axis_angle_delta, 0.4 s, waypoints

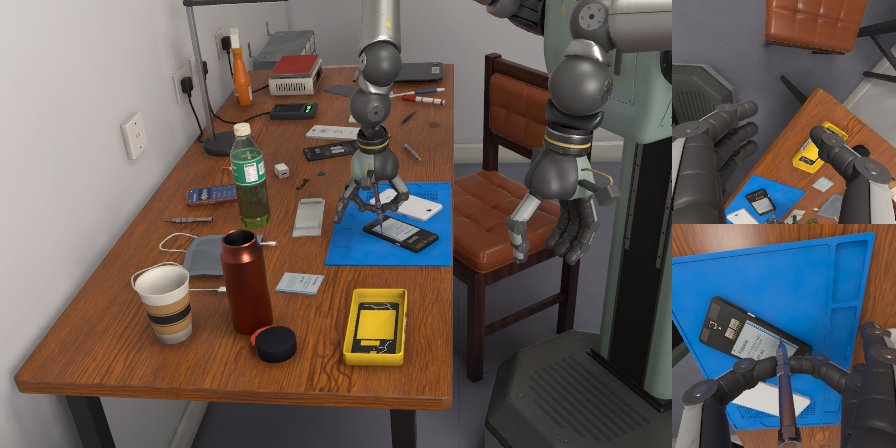R 495 -174 65, -5 -6 -100, 83 -56 -1, 5, tips 0 -13 129, 23 81 144, 0 10 131, -23 81 144. L 472 292 216, 18 0 -98, 98 -2 18, 52, tips 0 36 145, 23 -34 146, 0 -34 146, -23 -34 146. Base. Camera 1056 971 770, -33 -80 -49, -90 42 -8

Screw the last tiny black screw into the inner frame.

right position: 0.0 0.0 0.0; gripper: 0.0; thumb: 0.0 2.1 -1.7; index: 0.0 0.1 -0.1; middle: 0.0 -3.3 -3.2; ring: 0.0 0.1 0.0
left position: 0.0 0.0 0.0; gripper: 5.2; thumb: 0.0 0.0 0.0; index: 0.0 0.0 0.0; middle: 0.0 0.0 0.0; ring: 0.0 0.0 0.0
base: 0.0 0.0 0.0
